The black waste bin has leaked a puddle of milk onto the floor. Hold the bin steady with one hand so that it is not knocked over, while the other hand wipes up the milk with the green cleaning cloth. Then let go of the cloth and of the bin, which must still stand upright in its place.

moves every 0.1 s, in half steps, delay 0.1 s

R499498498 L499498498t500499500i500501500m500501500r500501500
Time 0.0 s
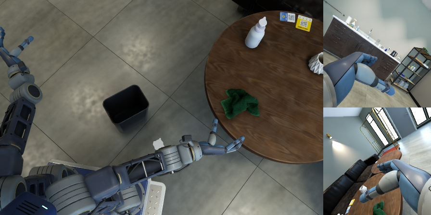C571 R559737311558504582581505442081t513490603i518589604m503590605r489590602e448697256 L386717386525500597596510475081t513510603i518411604m503411605r489410602e405696258

R506508504496498500500 L503514501496502502500t500489501i500512501m500512500r500512500
R516522510489492501500 L509540505491504504500i500514501r500512500
R525534517486488502500 L516564510485508507500t500486500i500513500m500512500r500512500
R532542521484486503500 L521580512482510508500t500494500i500501500m500503500
R535546523481486502500 L522590514479510507500t500488500i500506500m500504500r500507500
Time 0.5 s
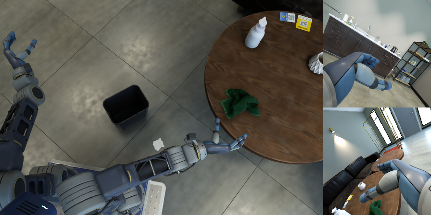C571 R564744315551513585586500449081t513490603i518589604m503590605r489590602e458695259 L390730388530511595594512469059t513496604i518426605m503424605r490424602e404695263

R536548525478484501500 L522592514479510507500t500495500i500504500m500505500
R538550524478484504500 L522594514478512510500t500497500r500504500
R539552526478484504500 L523594516478512510500t500496500i500502500m500501500
R539552526477482502500 L523594516477510508500t500501500i500501500m500502500
R539552526477482502500 L523594516477510508500m500502500
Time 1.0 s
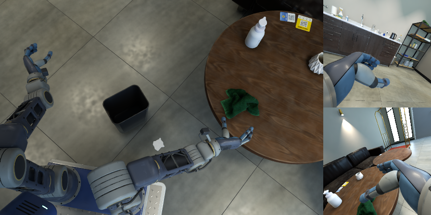C571 R574759322537533587593492464081t513490603i518589604m503590605r489590602e477695266 L396757393537533587590511457048t513489604i518430605m503428605r490429602e403695279

R539552526478484504500 L523594516478512510500
R539550526479484503500 L523594516478512510500t500501500
R537548527478484501500 L523594516477512508500
R537548527478484501500 L523592516477510508500
R534546526479484503500 L522586514480510509500
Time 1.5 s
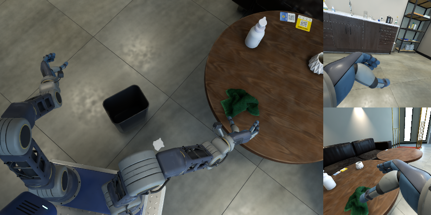C571 R584774330522552583597489481081t513490603i518589604m503590605r489590602e495699274 L403784397542554573583509445049t513491604i518430605m504430605r490429602e403698301

R530542521481486502500 L519578513484510508500
R522528514487492501500 L512552508489506505500
L505520502495502503500
hold
R499498498
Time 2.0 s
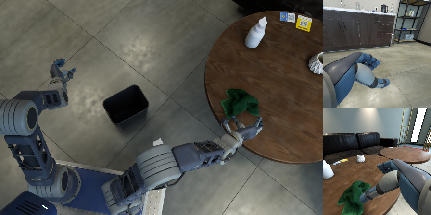C571 R589781333516560578599489488081t513490603i518589604m503590605r489590602e502702277 L406797399543562566580507441049t513491604i518430605m504430605r490429602e403702311

hold
hold
hold
R497496499 L497496499
hold
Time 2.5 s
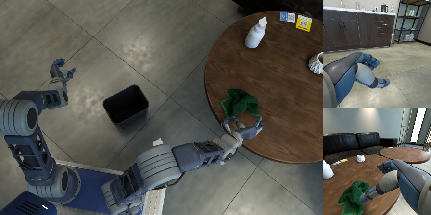C571 R589781333516560578599489488081t513490603i518589604m503590605r489590602e502702277 L406796399543562566580507441049t513491604i518430605m504430605r490429602e403702311

L499496498
hold
hold
R504506505496496500500 L508526494498506501500
R510516508492492502500 L519556489495512503500
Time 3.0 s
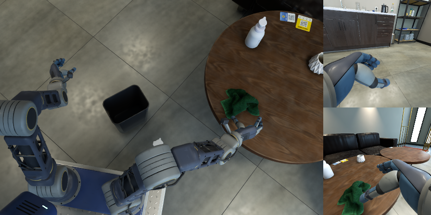C571 R589782334515561578599488490081t513490603i518589604m503590605r489590602e502702277 L406798398544562565579507439049t513491604i518430605m504430605r490429602e403702312

R514522511492490502500 L528578485492516506500
R515522513489490501500 L533588480490518507500
R516526517487488501500 L535596480490520507500
R516528517487488501500 L534596478490520507500
R516528517487488501500 L533596476488520508500
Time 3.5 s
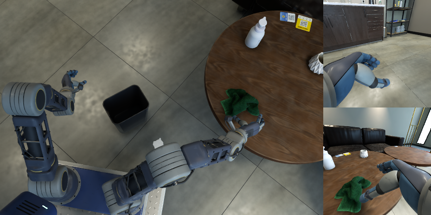C571 R593789338506569572599489501081t513490603i518589604m503590605r489590602e510706279 L415823393550571550567505426049t513491604i518430605m504430605r490429602e404715332

R516528515487488501500 L535596475489520505500
R516526515489488501500 L535594475489520505500
R513522514489490501500 L532590474490518507500
R512520512491492500500 L527576477492514506500
R511518510493492499500 L520558482493512503500
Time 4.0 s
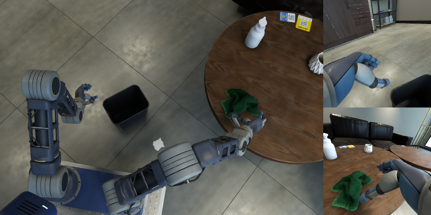C571 R597798342499577564599491513081t513490603i518589604m503590605r489590602e518711280 L425850385553578533553500415049t513491604i518430605m504430605r490429602e408734350

R505508506496494500500 L511532490496508502500
L503510497
hold
hold
R500512513 L511512504
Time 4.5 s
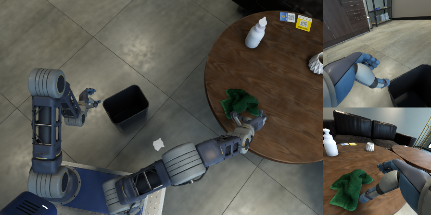C571 R598798343497578563598491515081t513490603i518589604m503590605r489590602e520712280 L426853384553579531550500414049t513491604i518430605m504430605r490429602e408738352

R501526530 L522530510
R501540546 L529544515
R502546552 L535550519
R503550558 L535552519
R502552556 L534552517
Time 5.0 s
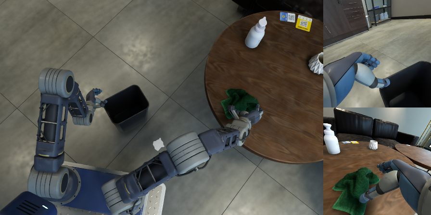C571 R598810355497578563598491515081t513490603i518589604m503590605r489590602e525720292 L434865389553579531551500414049t513491604i518430605m504430605r490429602e415750358

R501548546 L531550514
R502544537t500505501i500495501m500495500r500495500 L526544512
R499542527 L520538510
R498542519i500494501m500495500r500495500 L515536509t500495500i500505500m500505500r500505500
R500538513t500504500i500496500m500495500r500495500 L511532506
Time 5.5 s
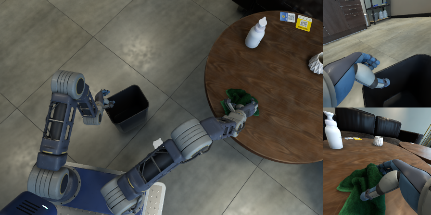C571 R598823365497578563598491515077t513494604i518583605m503585605r490585602e528729303 L441878392553579531551500414047t513490604i518431605m504431605r490430602e420763361

R501530511t500505501i500498500m500499500r500494500 L509526505t500495500i500505500m500505500r500505500
R500514504t500510501i500496500m500498500r500494500 L505514502t500496500i500502500m500501500
Rt500513501i500494501m500497500 Lt500499500m500501500
Rt500511501i500494501r500497500 Lt500497500i500503500m500502500
Rt500508500i500495500m500496500r500497500 Lt500496500i500505500m500505500r500505500
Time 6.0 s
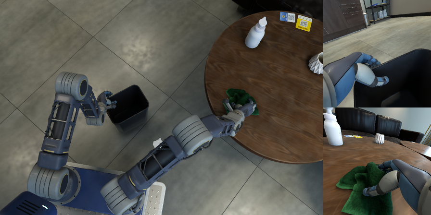C571 R599827367498578563598491515059t513507606i518576606m504581605r490578602e529732306 L442882393553579531551500414037t513485604i518436605m504436605r490435602e421767362

Rt500505500i500496500m500496501r500496500 Lt500496500i500505500m500505500
Rt500504499i500497500m500496500 Lt500496500i500505500m500505500r500505500
Rt500505499i500496500m500495500r500496500 Lt500496500i500505500m500505500r500505500
Rt500505499i500495500m500494500r500495500 Lt500496500i500505500m500505500r500505500
Rt500506499i500493499m500493500r500493500 L500498500t500496500i500505500m500505500r500505500
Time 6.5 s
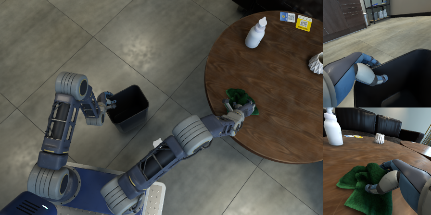C571 R598827367497578563598491515046t513515605i518570606m504575605r490573602e529732306 L442882393553579531551500414023t513479605i518444605m504443605r490443602e421767362

Rt500507499i500493499m500493500r500493500 Lt500496500i500505500m500505500r500505500
Rt500508499i500492499m500492500r500492500 Lt500496500i500505500m500505500r500505500
Rt500507498i500493499m499493499r500493500 Lt500496500i500506500m500506500r500506500
Rt500507498i500493499m499493499r500493500 Lt499495500i500506500m500506500r500506500
Rt500506499m500494500r499494500 Lt499495500i500506500m500506500r500506500
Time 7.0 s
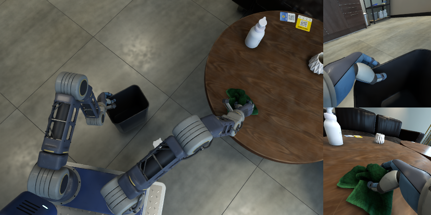C571 R598827367497578563598491515026t513524603i518560605m503565604r490563602e529732306 L442882393553579531551500414009t513473605i518452606m504452606r490451602e421767362

Ri500496500m500496500r499495500 Lt500495500i500501500m500506500r500506500
Rt501504500i500496500m500496500r500496500 Lt500495500m500505500r500505500
R499500498t501505499i500495499m500496499r500496500 Lt500495500i500499499m500501499
Rt501506499i500495499m500496499r500495500 Lt500498500i500502500m500502499r500501499
Lt501494498i500505499m500503499r500502499
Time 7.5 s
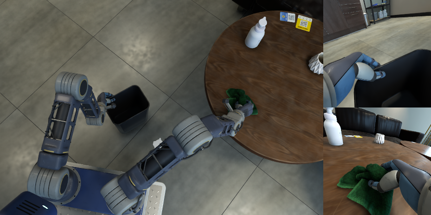C571 R599827366497578563598491515019t513527603i518556604m503560605r490557602e529732306 L442882393553579531551500414002t513469605i518454606m504456606r489457603e421767362

Rm500497500 Lt501490496i500507498m500504498
Rt500506499i500496500m500497500r500497500 Lt501488495i499507497m500505498
Lr501502499
Ri500495499m500496499r500497500 Lt501487496r501503499
Rt501507498i499494499m500495499r500496500
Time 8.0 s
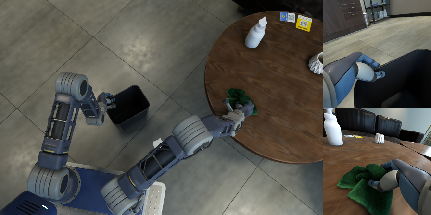C571 R599827366498578563598491515017t513528604i518555605m503559605r490555603e529732306 L442882393553579531550500414000t513468604i517457605m503457606r490457602e421767362

Lr500502499
R497496499t501511496i499493498m500495499
R489478494t503523490i500486495m500491497
R481454487500496500500t505532483i499480492m501488496r500498499
R470432479500492500500i499481492
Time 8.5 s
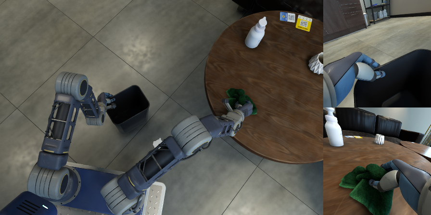C571 R596822365497578563598491516012t512530603i517552605m503556605r490551603e527728303 L442882393553579531550500414000t513468605i517457605m503457606r489457602e421767362

R458424471500488500500t505531483i500481492m501488496r500498500
R440438461501478502500i501480492
R426462450501468502500t505531482m500487495r500497500
R419482445500464500500e484466441
R415498445500462500500t504532481i498480491m500487495
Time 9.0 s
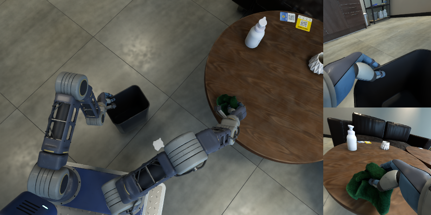C571 R579809354483578560592491538010t514531603i518551605m503555605r490549603e521714286 L442882393553579531550500414000t513468605i517457605m503457606r489457602e421767362

R415508445501462502500
R415512445501462502500r500499500
R416524446501464502500
R419540449501466502500t505533481m501488496
R430560458498470501500
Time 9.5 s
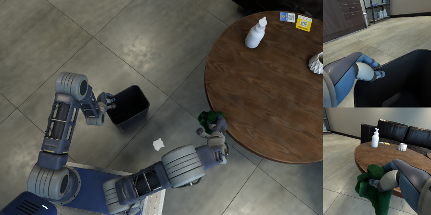C571 R555815339463578552574491566009t514530603i513550604m503553605r490548603e521712278 L442882393553579531550500414000t512468605i517457605m503457606r489457602e421767362

R443578467498476501500r500499500
R458592480500482500500i503480492
R471600489500488500500
R480604496t503534480
R487604500499498503500t502535480i498480491m501488495r500499500
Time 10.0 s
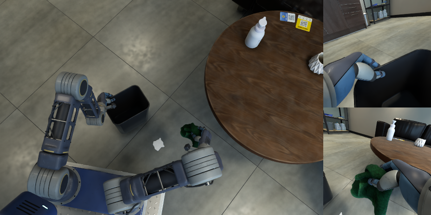C571 R544841334456578545564491577009t517529604i520549604m503553605r490547603e538729281 L442882393553579531550500414000t512468605i517457605m503457606r489457602e421767362

R489606501
R489606501500498500500
R489606501r500499500 Lt500487495i500505499m501505498
R490604502
R490604502
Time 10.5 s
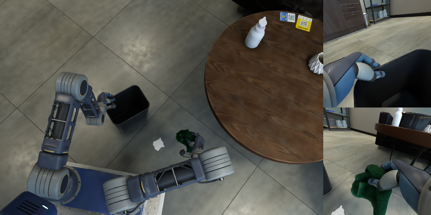C571 R541870334455577545563491577009t516530604i518549605m503553605r490546603e552758287 L442882393553579531550500414000t512468605i517456606m504457606r489457602e421767362

R490604502
R489604501500498500500
R489604501
R488604503
R488604503
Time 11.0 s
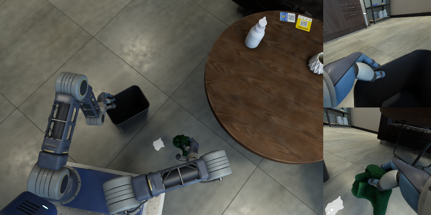C571 R538900335455577545562491578009t516530604i518549605m503552605r490546603e556788289 L442882393553579531551500414000t512468605i517457606m504457606r489457602e421767362

R490604502
R489602501499498498500
R489590501
R489576501
R488568503
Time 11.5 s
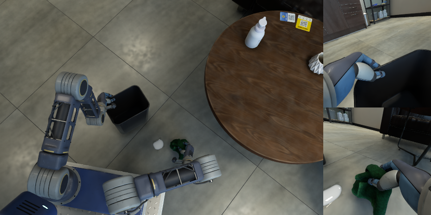C571 R536926335455578544561491578009t516530604i518549605m503552605r490546603e551814290 L442882393553579531551500414000t512468605i517457606m504457606r489457602e421767362

R488562503
R490548502
R492536502
R494520501
hold
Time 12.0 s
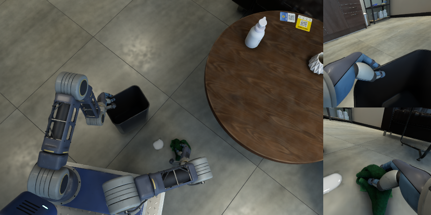C571 R533939336455578544561491578009t516530604i518549605m503552605r490546603e546826290 L442882393553579531551500414000t512468605i517457606m504457606r489457602e421767362

hold
R497498499
R481500502
R460500505
R445500505
